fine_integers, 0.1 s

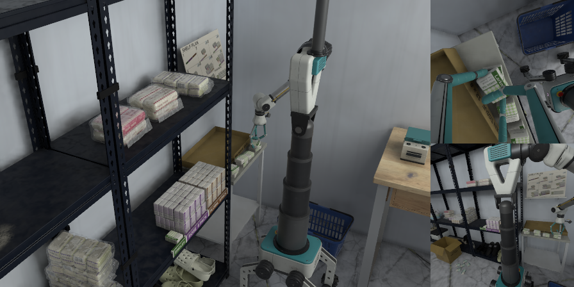R 384 -415 715, 0 0 -100, -63 77 0, 68, tips 0 -42 200, -31 -18 157, -37 23 200. Base. Camera -538 1919 2117, 40 -77 -49, -89 -46 0
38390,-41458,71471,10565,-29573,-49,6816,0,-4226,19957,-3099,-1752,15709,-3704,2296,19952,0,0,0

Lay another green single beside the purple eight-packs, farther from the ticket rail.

38393,-41485,72677,10565,-29572,-52,5311,0,-2619,19743,-3097,-1746,15702,-1993,79,19453,-1,5,0
